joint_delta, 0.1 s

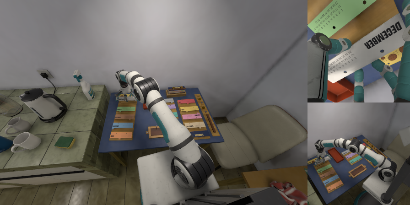R joints -19 63 54 0 63 33, 735 236 90, 0 0 -100, 97 -24 0, 49, tips 0 -33 147, 95 -31 142, 19 26 147, -19 27 146, -97 -32 141. Torso joints 703. Base. Camera 19 170 844, 62 -16 -77, -24 -97 0

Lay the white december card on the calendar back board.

R509406654500442486485t500505498i500500500m498496499r501498499l500500500 B500500500
